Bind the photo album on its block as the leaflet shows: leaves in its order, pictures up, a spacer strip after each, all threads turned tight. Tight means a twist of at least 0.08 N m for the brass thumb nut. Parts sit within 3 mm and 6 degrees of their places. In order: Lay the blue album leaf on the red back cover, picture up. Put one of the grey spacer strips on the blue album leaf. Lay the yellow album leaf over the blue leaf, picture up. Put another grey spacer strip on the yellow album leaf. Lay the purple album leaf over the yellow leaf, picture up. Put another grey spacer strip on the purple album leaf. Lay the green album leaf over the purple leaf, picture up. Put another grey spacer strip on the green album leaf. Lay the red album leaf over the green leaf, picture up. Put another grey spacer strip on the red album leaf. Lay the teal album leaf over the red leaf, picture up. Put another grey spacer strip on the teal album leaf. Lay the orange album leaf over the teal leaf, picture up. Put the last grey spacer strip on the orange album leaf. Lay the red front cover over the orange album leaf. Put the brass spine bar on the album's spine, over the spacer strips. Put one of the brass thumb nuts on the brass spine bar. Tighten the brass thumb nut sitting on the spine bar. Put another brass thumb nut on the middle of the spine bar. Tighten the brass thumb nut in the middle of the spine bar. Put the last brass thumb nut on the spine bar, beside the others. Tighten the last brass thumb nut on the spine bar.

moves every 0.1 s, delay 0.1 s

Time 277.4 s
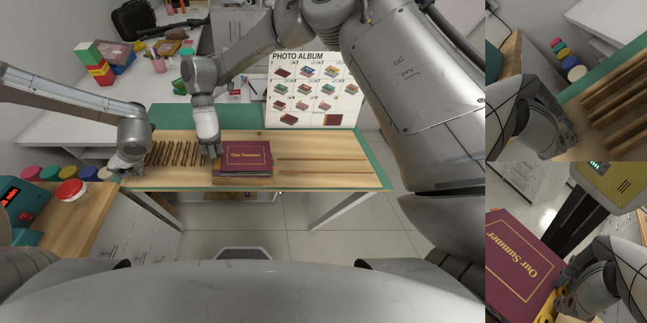C555 R478608335501600500512500401011t516536635i526563637m507563636r489543571e537516331 L403630326500600500600500500000t517459633i518439634m507453579r489456569e373521304 E500555

R502500500500549501500t501514496i498492497m500495497r500500497
R501499499500558501500t502517494i498491496m500492496e550487500
R501499499500562501500t501516495r500500497
R501499499500563501500t501516494i498490496m499492497r500500497
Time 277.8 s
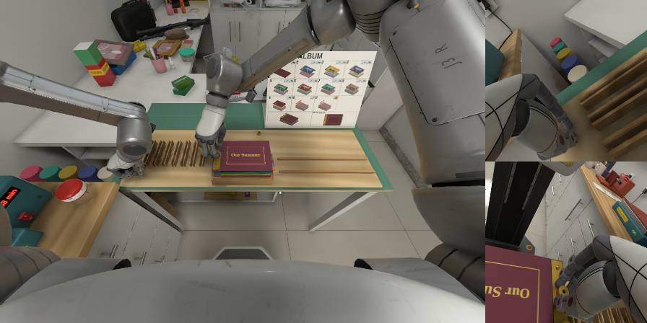C555 R478608335501600500444501417008t517538634i526562635m507562635r489543569e552512332 L403630326500600500600500500000t517459633i518438634m507453579r489456569e373521304 E500555

R501498498501563502500t501516494i498491497r500500497
R501498498501563501500t501517494m499494498r500500497
R500498498500563501500t501517494r500501497 L500505498
R500498498500563501500t501517494r500501497
